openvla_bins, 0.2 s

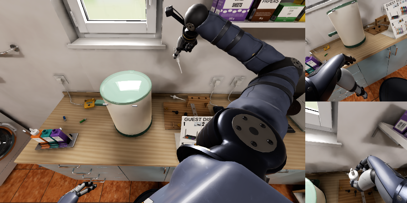R 126 -242 597, -27 53 80, 49 -64 59, 16, tips 15 25 124, 15 66 126, 7 45 63, -10 43 56, -22 42 51. L -262 415 473, 33 59 74, -7 80 -60, 96, tips 15 12 123, 21 -106 124, 4 -106 125, -13 -107 122, -28 -104 102. Base. Head -44 47. Camera 775, 0 -68 -73

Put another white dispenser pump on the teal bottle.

128 128 128 128 128 128 3 128 128 128 128 128 128 128 128 128 128 128 128 128 128 128 128 128 128 128 128 128 255 128 128 128 128 128 128 128 128 128 128 128 128 128 128 128 128 128 132 128 128
